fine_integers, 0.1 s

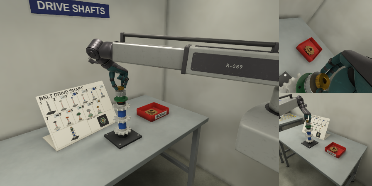R 672 313 306, -11 -5 -99, 23 -97 2, 32, tips 14 24 122, 25 71 123, 7 72 123, -8 29 65, -17 31 56. Base. Camera -81 680 560, 79 -51 -33, -55 -84 -1
67225,31308,30645,30776,3575,-1830,3245,1385,2405,12171,2490,7101,12257,680,7199,12305,-794,2898,6486,-1744,3123,5637,0,0,0

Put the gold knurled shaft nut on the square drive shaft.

67159,31382,30605,29965,7407,-1726,4065,1389,2016,12170,2391,7556,12261,681,7616,12258,-815,2898,6767,-1743,3074,6036,15,3,-3
